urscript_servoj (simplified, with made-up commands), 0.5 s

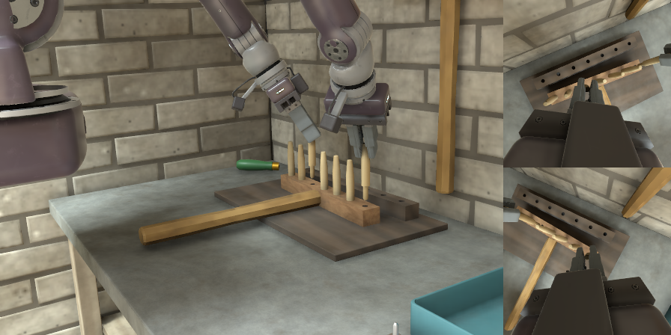R joints -4 52 7 88 -108 -17 82, 616 -85 146, 43 31 -85, 58 -81 0, 12. L joints -4 55 4 86 66 17 -91, 628 90 146, 43 -30 -85, -56 -83 1, 12. Torso joints 750. Base. Camera -1 -812 348, 46 85 -23, 87 -49 -5
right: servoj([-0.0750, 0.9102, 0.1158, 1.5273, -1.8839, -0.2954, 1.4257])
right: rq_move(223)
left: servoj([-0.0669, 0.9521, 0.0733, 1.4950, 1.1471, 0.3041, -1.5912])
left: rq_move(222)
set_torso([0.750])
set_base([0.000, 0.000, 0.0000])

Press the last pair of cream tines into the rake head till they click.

right: servoj([-0.0793, 0.9189, 0.1317, 1.5122, -1.8510, -0.2901, 1.3954])
right: rq_move(255)
left: servoj([-0.0686, 0.9665, 0.0897, 1.4751, 1.1774, 0.2988, -1.6222])
left: rq_move(255)
set_base([0.000, 0.000, -0.0002])
